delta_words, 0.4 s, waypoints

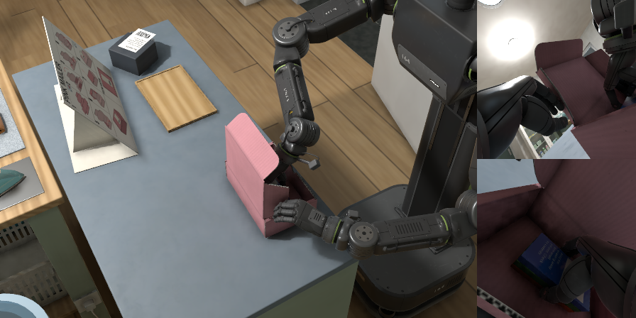R 30 1211 953, -1 100 0, -89 -1 -45, 47, tips 12 9 104, 20 68 105, 5 68 105, -8 35 46, -18 35 43. L 54 1121 815, -76 55 35, 50 83 -23, 11, tips 13 -27 104, 18 -50 105, 3 -52 105, -10 -52 102, -23 -54 92. Base. Camera 2089, -4 75 66, 100 5 0

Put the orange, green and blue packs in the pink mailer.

R right 1 down 7 away 1 tipright 1 close 14t502519497i500492499m500490498r500500500l500500500 L left 12 away 43 tipaway 0 open 2t500500500i500497501m500500500r500500500l500500500
